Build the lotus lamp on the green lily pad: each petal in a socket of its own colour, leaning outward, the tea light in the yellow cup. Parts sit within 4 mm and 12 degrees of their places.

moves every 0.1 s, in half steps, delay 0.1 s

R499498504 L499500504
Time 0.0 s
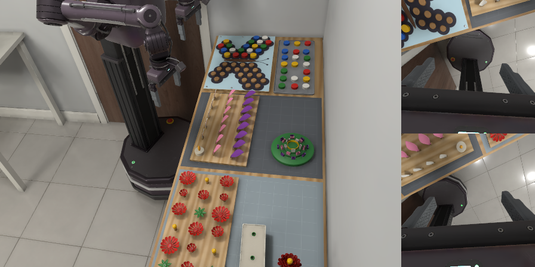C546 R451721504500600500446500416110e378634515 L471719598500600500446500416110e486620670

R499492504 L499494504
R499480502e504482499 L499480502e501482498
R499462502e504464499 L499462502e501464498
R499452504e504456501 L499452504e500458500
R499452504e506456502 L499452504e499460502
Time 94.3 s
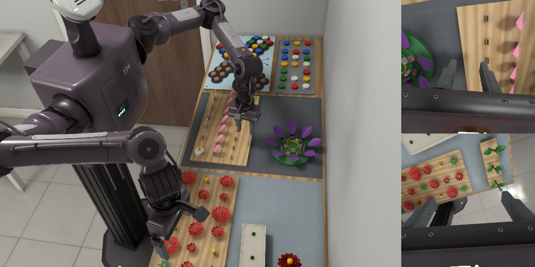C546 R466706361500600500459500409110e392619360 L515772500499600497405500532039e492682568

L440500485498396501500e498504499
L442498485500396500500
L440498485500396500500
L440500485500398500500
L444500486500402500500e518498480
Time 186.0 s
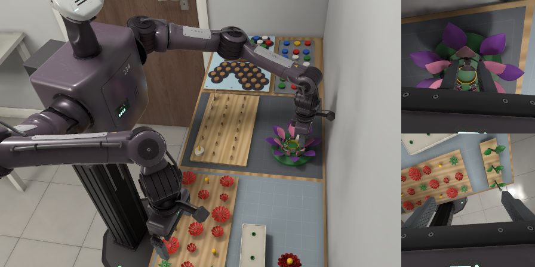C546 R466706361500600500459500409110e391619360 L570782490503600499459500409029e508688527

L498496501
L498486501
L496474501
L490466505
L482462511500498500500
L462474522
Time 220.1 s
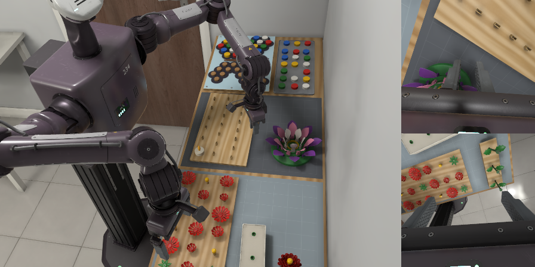C546 R466705361500600500459500409110e392619360 L523771500501600499466501594024e497675564

L407498496499390502500
L407498496499392502500
L412500495499394502500
L414500496500396500500
L414500496502396501500e507512492
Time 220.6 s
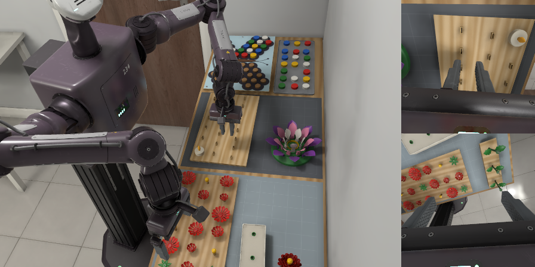C546 R466705361500600500459500409110e392619360 L495771499501600499400501508024e493678568

L414502496499398502500e508512486
L416508496499400502500
L426518497499412502500
L447536497499436502500
L467544499500460500500
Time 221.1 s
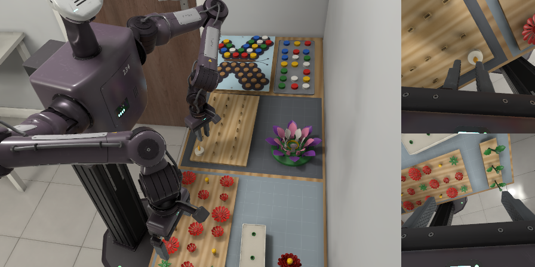C546 R466706361500600500459500409110e392619360 L475773497500600500427500431024e494683565

L483534501500480500500
L496518501
L498506501
hold
hold
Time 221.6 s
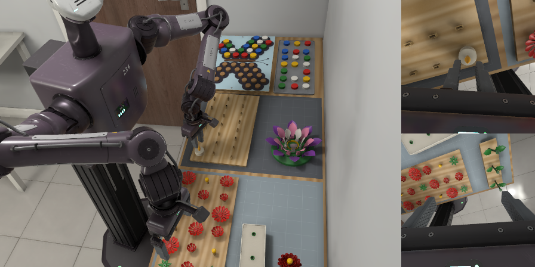C546 R466706361500600500459500409110e392619360 L471781497500600500442500419024e494688563

hold
L500508500
L499518502
L499524502
L499526502
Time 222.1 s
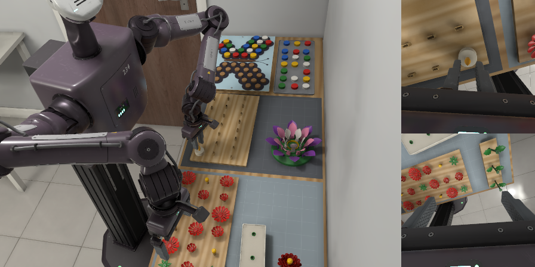C546 R466706361500600500459500409110e392619360 L471783497500600500442500419024e494688563

L499526502
L498522501
L498514501
L500506500
L500502500
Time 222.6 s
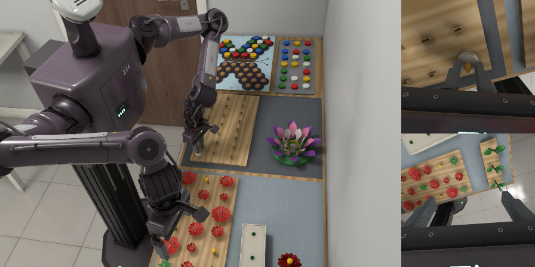C546 R466706361500600500459500409110e392619360 L471789497500600500442500419024e493691563

hold
hold
L498498501500498500485
hold
L498500501500500500500
hold
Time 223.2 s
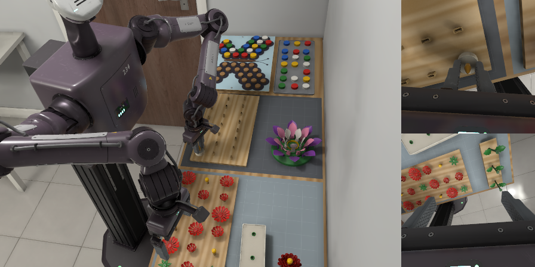C546 R466706361500600500459500409110e392619360 L471789497500600500442500418024e493691563

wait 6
L499500502
hold
hold
L499488502
L504474501e506484500
L519448499e507472504
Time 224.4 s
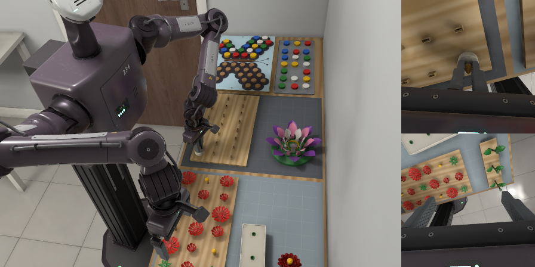C546 R466706361500600500459500409110e392619360 L471789497500600500442500418011e493691563

L540424499e505460510
L570418497e504452516
L597426497
L613452498
L622478496
